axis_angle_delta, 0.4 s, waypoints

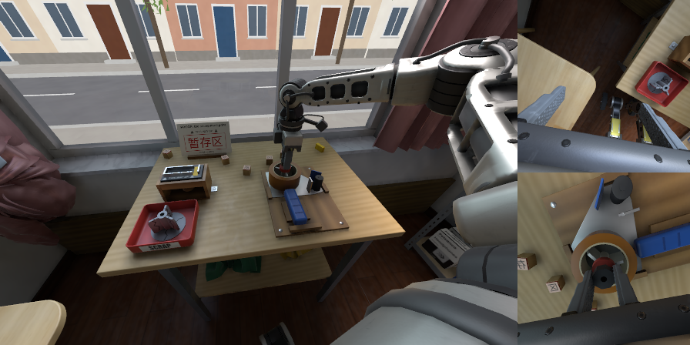R 489 -306 94, 0 0 -100, -93 36 0, 29. L 480 302 272, 0 0 -100, 0 -100 0, 110. Base. Head -25 40. Camera 117 -36 426, 70 -32 -64, -42 -91 0

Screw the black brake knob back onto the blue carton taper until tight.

right position: 0.0 0.0 0.0; rotation: 0.00 0.00 -1.00 17.7; gripper: 3.9
